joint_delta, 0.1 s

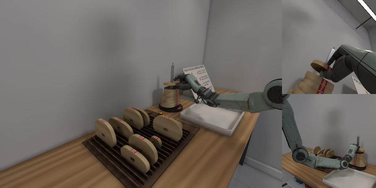R joints 43 5 67 143 -49 -139, 613 -306 199, 95 -20 -25, 23 -10 97, 12, tips 19 34 149, 20 78 150, 8 52 89, -13 48 79. Torso joints 741. Camera 285 552 416, 57 -76 -31, -81 -59 -2

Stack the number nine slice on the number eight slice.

R504497494499492498499t500500500i500500500m500500500r500500500
